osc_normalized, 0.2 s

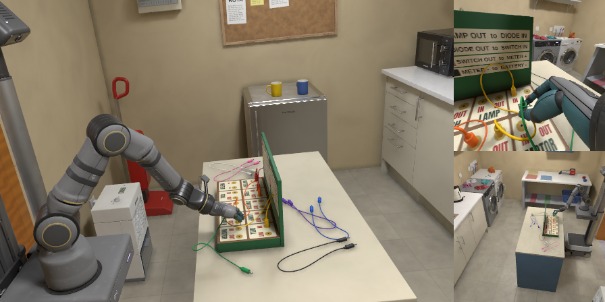R 517 236 91, 43 52 -73, 77 -64 -1, 3, tips 11 27 105, 14 47 106, 5 38 53. Base. Camera 515 -844 756, -1 93 -37, 100 -2 -9

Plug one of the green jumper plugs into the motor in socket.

[0.000, 0.000, 0.000, 0.000, 0.000, 0.000, 1.00, 0.000, 0.000, 0.000, 0.000, 0.000, 0.000, 0.000, 0.000, 0.000, 0.000, 0.000, 0.000]
